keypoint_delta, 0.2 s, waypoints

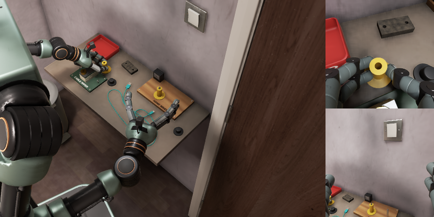R -11 860 653, 26 -7 96, 96 -4 -27, 126, tips 0 -75 146, 12 74 147, -12 74 147. L -228 1162 1072, 65 71 29, 40 0 -91, 14, tips 0 15 145, 12 -16 146, -12 -16 146. Base. Camera 1195, 2 81 59, 100 -2 0

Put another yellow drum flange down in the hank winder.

R500500500 L501485499495499513507500486t500486494i500512496m500512495 B500500500
